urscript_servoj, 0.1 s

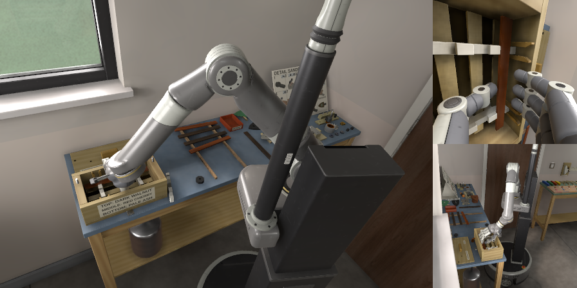R joints -81 41 7 105 -88 48 112, 255 608 80, 59 26 -77, 70 31 64, 27, tips 0 -26 176, 30 24 178, 0 24 178, -30 24 178. Torso joints 820. Base. Camera -500 416 866, 75 -17 -63, -13 -99 11
servoj([-1.4140, 0.7143, 0.1233, 1.8268, -1.5294, 0.8296, 1.9545])
rq_move(209)
set_thumb([0.000, -0.026, 0.176])
set_index([0.030, 0.024, 0.178])
set_middle([0.000, 0.024, 0.178])
set_ring([-0.030, 0.024, 0.178])
set_torso([0.820])
set_base([0.000, 0.000, 0.0000])

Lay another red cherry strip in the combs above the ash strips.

servoj([-1.4101, 0.6918, 0.1293, 1.8325, -1.5137, 0.8380, 1.9287])
set_thumb([0.000, -0.027, 0.176])
set_index([0.030, 0.025, 0.178])
set_ring([-0.030, 0.025, 0.178])
set_base([0.000, 0.000, 0.0001])
